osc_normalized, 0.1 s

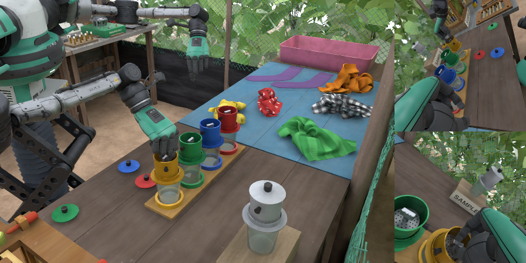R 470 -222 162, -1 0 -100, 84 -55 0, 0, tips 14 36 125, 16 57 126, 7 45 63, -10 43 56, -22 42 51. L 507 196 221, 0 0 -100, 0 100 0, 5, tips 15 -32 124, 15 -61 125, 6 -44 74, -10 -40 66, -21 -39 60. Base. Camera 610 -924 649, -7 86 -51, 100 7 -1

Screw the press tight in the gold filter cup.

[0.002, 0.001, 0.029, -0.004, 0.003, 0.138, 0.95, -0.001, -0.010, 0.001, -0.003, 0.007, 0.000, 0.000, 0.000, 0.000, 0.000, 0.000, 0.000, 0.000, 0.000, 0.000, 0.000, 0.000, 0.000, 0.000, 0.000, 0.000, 0.89, 0.000, 0.000, 0.000, 0.000, 0.000, 0.000, 0.000, 0.000, 0.000, 0.000, 0.000, 0.000, 0.000, 0.000, 0.000, 0.000, 0.000, 0.000]
